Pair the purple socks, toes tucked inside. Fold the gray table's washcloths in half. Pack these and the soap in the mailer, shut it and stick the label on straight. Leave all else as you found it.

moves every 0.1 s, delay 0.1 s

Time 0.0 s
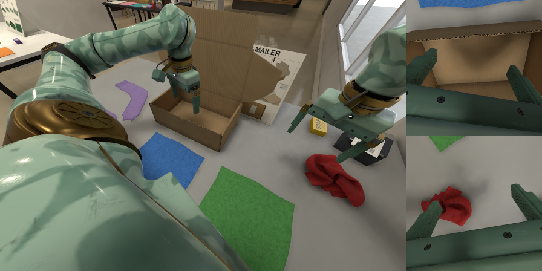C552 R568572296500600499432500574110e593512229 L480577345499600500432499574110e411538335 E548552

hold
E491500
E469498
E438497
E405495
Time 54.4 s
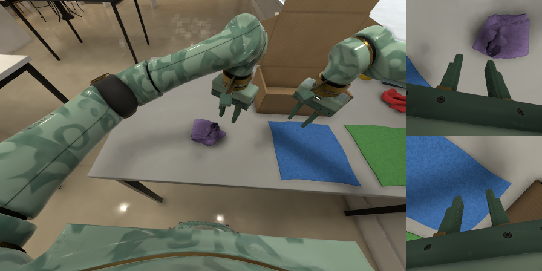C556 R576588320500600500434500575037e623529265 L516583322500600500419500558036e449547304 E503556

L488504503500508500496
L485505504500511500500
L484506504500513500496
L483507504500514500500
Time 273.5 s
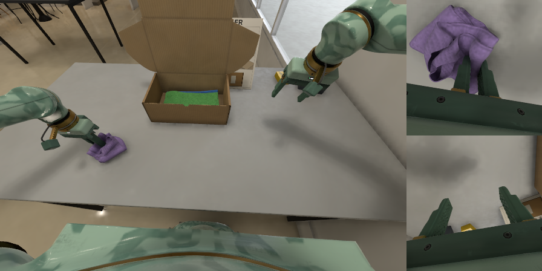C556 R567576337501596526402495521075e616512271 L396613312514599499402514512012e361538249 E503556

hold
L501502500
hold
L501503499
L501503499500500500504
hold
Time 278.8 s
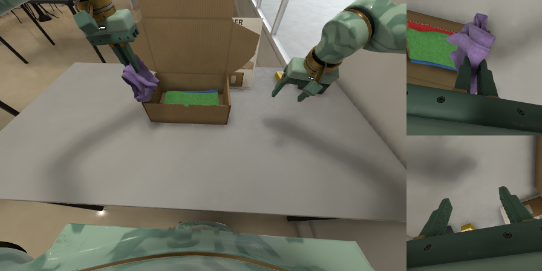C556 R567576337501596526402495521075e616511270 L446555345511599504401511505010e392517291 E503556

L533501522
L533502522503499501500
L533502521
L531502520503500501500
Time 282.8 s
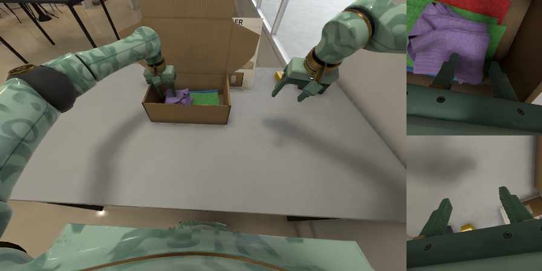C556 R567576337501596526402495521075e616511270 L456600370507600507400507505048e416542303 E503556

L501473500500500502500
L503470500500500502500
L505470499
L505474499500500501500e505482501
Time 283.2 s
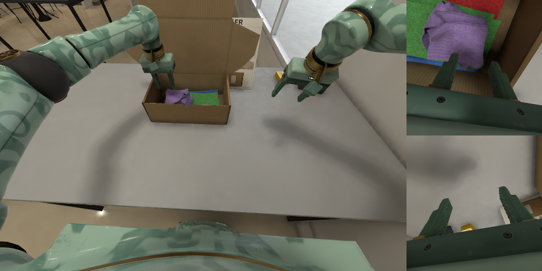C556 R567576337501596526402495521075e616511270 L457588370504600507400504505048e417536304 E503556

L503485499
L501495499
hold
hold
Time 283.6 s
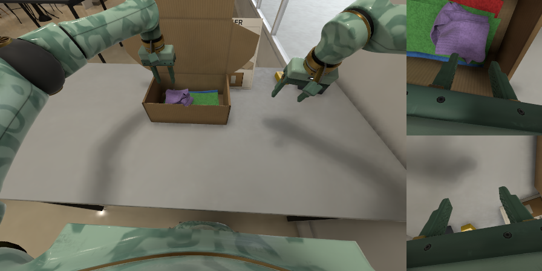C556 R567576337501596526402495521075e616512271 L458583370503600507400503505048e418531304 E503556

R506499499500501500500 L497493495500504500497
R512499498501502500500 L493487491500509501496
R515499498501503501500 L489484488500512502500
R518499498501503501500 L488483486499513502497
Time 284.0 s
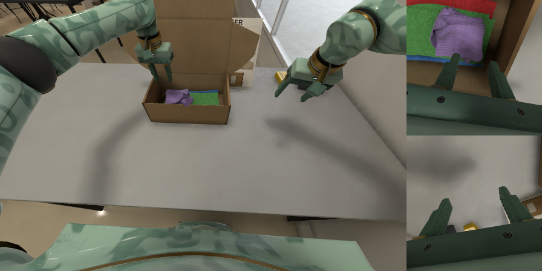C556 R570576337501596527403495523075e617512269 L456579367503600507401502514044e415530304 E503556

R520500498501503500500 L486482484499514502500
R522500498501504500500 L484482481499516502500
R523499498502504500500 L482482479499517502500
R524499498502503500500 L482483477499518502495
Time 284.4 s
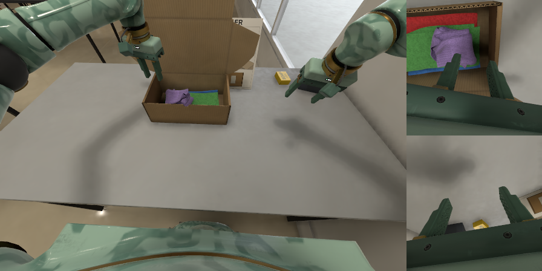C556 R580576337502596528404494528075e621514264 L449572360502600505407500536041e407527300 E503556

R524499498501503499500 L481485475499519502500
R524499498501503497500 L480485475498519501500
R524499498501503497500 L479486474498518501500
R524500498501503497500 L480488473498518501496
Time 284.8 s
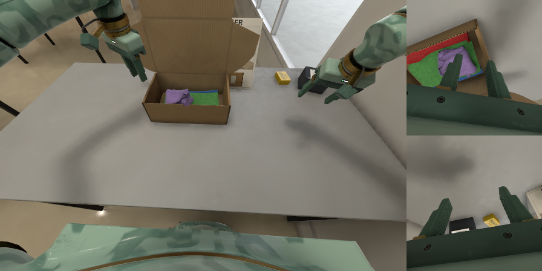C556 R590576336505595530405495532075e625516258 L441565349501600504421498561036e396525295 E503556

R523500498501503497500 L480489472498518501500
R522499498501503497500 L480490473498517500500
R520499498500503498500 L481492474498515500500
R518499498500502498500 L483494476498514501500
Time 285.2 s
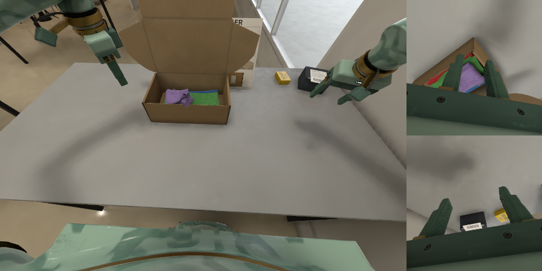C556 R600576335510594531407498536075e627517254 L432560338501600502439499580032e385523287 E503556

R515500499501502498500 L485495479498512501500
R512500499 L487496482498510501497
R507499499500501499500 L492498490499506500500
hold
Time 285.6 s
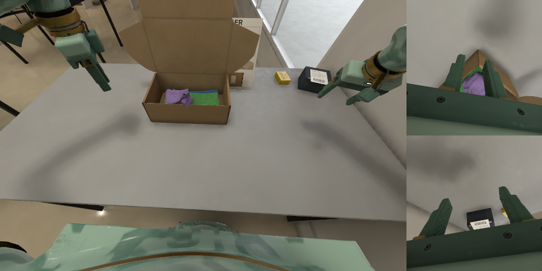C556 R606576335513594531408500538075e629518252 L426559329500600500454500589029e378523280 E503556

L500500499
L500500499
hold
hold
B501498503
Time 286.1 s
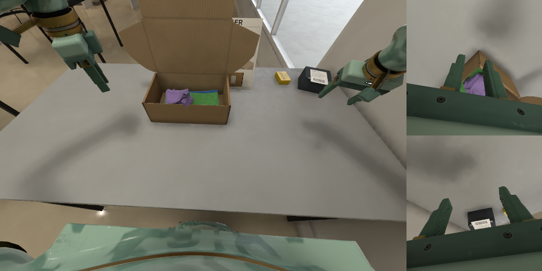C556 R607576335513594531408500539075e629518252 L426559329501600500454500589029e378523279 E503556

B505490511
B510480521
B514472531
B518465539
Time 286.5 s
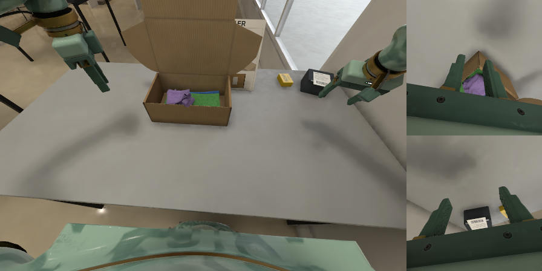C556 R607576335514594531408500539075e629518252 L426559329501600500454500589029e378523279 E503556

B522459545
B523457548
B523457548
B522459545
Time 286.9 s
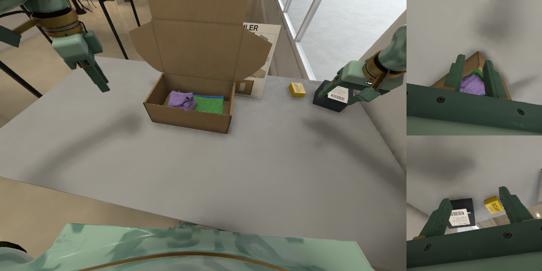C556 R607576335513594531408500539075e628518252 L426559329501600500454500589029e378523279 E503556

B519464540
B514472532
B509481521
B505491510
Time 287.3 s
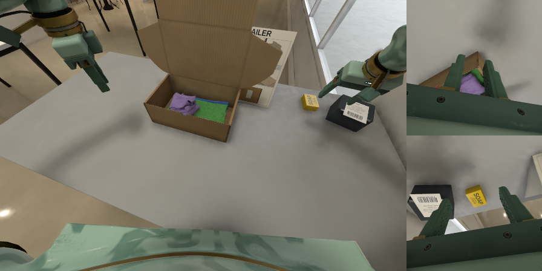C556 R606576335513594531408500539075e628518251 L426559329500600500454500589029e377523279 E503556

hold
hold
hold
hold
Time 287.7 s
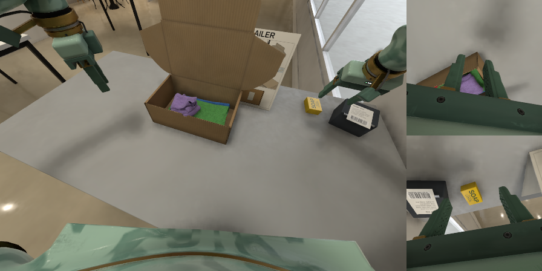C556 R607576335513594531408500539075e629518252 L426559329501600500454500589029e378523279 E503556

hold
hold
R504503505500499500500
R508507510501499500500
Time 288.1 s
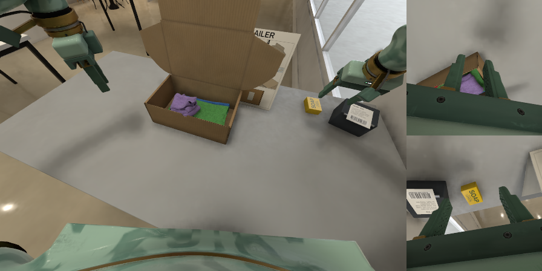C556 R607576335513594531408500539075e629518252 L426559329501600500454500589029e378523279 E503556

R511510515501498500500
R513513519501497499500
R515517521502497499500
R516520523502497499500
